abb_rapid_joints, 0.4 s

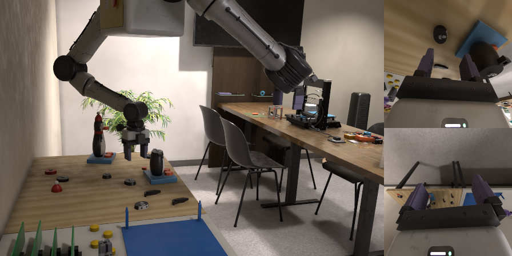R joints 46 20 -56 87 48 -100 51, 536 -103 1136, 0 0 -100, 0 -100 0, 94. L joints -38 27 -38 115 -6 -70 -33, 46 170 910, 0 0 -100, 99 17 0, 57. Torso joints 652. Base. Camera -377 -1110 1323, 45 87 -22, 89 -45 4
T_ROB_R: MoveAbsJ [46.3,20.3,-56.3,87.1,48.2,-99.8,50.7], vmax, fine, tool0;
T_ROB_R: g_MoveTo 94.0;
T_ROB_L: MoveAbsJ [-38.0,27.2,-38.0,114.8,-5.8,-69.6,-33.1], vmax, fine, tool0;
T_ROB_L: g_MoveTo 56.6;
Set_torso [652.4];
Set_base [0.0,0.0,0.0];

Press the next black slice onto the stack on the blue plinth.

T_ROB_R: MoveAbsJ [46.3,20.2,-56.4,87.1,48.1,-99.7,50.7], vmax, fine, tool0;
T_ROB_L: MoveAbsJ [-37.7,22.3,-36.8,100.8,-8.3,-58.6,-27.1], vmax, fine, tool0;
Set_base [-0.1,-0.1,0.0];
